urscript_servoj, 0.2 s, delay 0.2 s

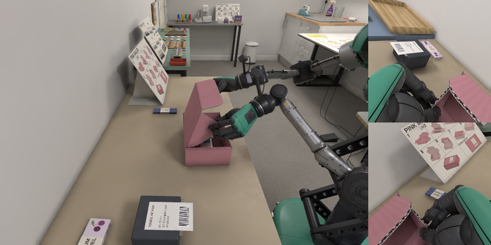R joints 50 35 -53 103 2 -65 130, 648 -98 167, 64 54 -54, 64 -77 -2, 0, tips 15 40 124, 21 57 126, 4 54 124, -12 57 120, -27 51 109. L joints 33 9 -39 105 -36 -94 130, 593 114 166, 83 -13 -54, -14 -99 2, 0, tips 17 -37 124, 20 -53 126, 5 -50 123, -13 -54 120, -28 -49 110. Torso joints 241. Base. Camera 558 704 560, 18 -82 -55, -98 -22 0
servoj([0.8790, 0.6049, -0.9184, 1.8034, 0.0338, -1.1413, 2.2655]) # right
rq_move(254) # right
set_thumb([0.015, 0.040, 0.124]) # right
set_index([0.021, 0.057, 0.126]) # right
set_middle([0.004, 0.054, 0.124]) # right
set_ring([-0.012, 0.057, 0.120]) # right
set_little([-0.027, 0.051, 0.109]) # right
servoj([0.5820, 0.1592, -0.6842, 1.8380, -0.6296, -1.6476, 2.2732]) # left
rq_move(255) # left
set_thumb([0.017, -0.037, 0.124]) # left
set_index([0.020, -0.053, 0.126]) # left
set_middle([0.005, -0.050, 0.123]) # left
set_ring([-0.013, -0.054, 0.120]) # left
set_little([-0.028, -0.049, 0.110]) # left
set_torso([0.241])
set_base([0.000, 0.000, 0.0000])

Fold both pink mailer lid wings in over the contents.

servoj([0.7210, 0.6645, -0.9179, 1.8513, -0.1579, -1.0056, 2.4058]) # right
rq_move(255) # right
set_thumb([0.016, 0.057, 0.117]) # right
set_index([0.020, 0.044, 0.121]) # right
set_middle([0.004, 0.050, 0.123]) # right
set_ring([-0.012, 0.056, 0.121]) # right
servoj([0.4586, 0.2165, -0.7554, 1.8616, -0.7430, -1.5630, 2.4073]) # left
set_thumb([0.016, -0.053, 0.118]) # left
set_index([0.019, -0.037, 0.120]) # left
set_middle([0.005, -0.049, 0.123]) # left
set_ring([-0.012, -0.053, 0.120]) # left
set_base([0.000, 0.000, 0.0005])
